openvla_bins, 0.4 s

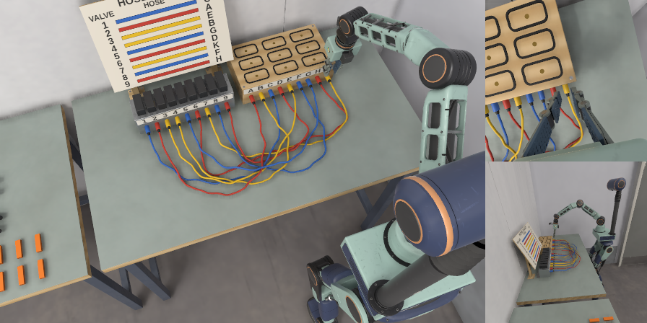R 310 -321 1497, -3 28 96, 95 -29 12, 25. Base. Camera 1295, -3 -45 -89

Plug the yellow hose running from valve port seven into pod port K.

145 154 53 128 128 128 47 128 128 128
